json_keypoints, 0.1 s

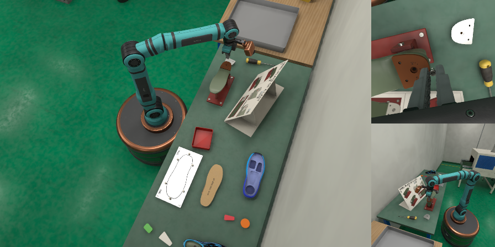R 534 292 195, 0 0 -100, 10 100 0, 10. Base. Camera 750 -811 1588, -21 38 -90, 95 31 -9
{"arm": {"points": [534.4, 292.5, 314.9, 533.0, 277.4, 195.0, 535.9, 307.2, 194.9]}, "base": [0.0, 0.0, 0.000]}

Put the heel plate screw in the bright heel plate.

{"arm": {"points": [532.2, 338.3, 294.5, 530.8, 324.9, 174.5, 533.6, 352.2, 174.5]}}
